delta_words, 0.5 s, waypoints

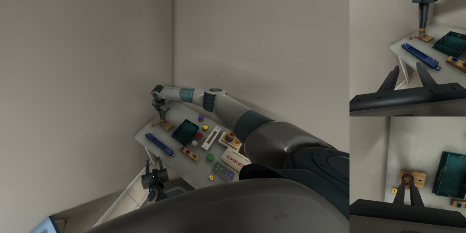R -97 734 559, 1 100 1, 79 0 -61, 16. L -131 738 223, -23 58 78, 96 0 29, 60. Base. Camera 817, 0 79 61, 100 0 0

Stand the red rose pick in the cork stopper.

R left 1 up 2 tipaway 0 close 1 L left 1 down 1 away 3 tipaway 0 B500500500
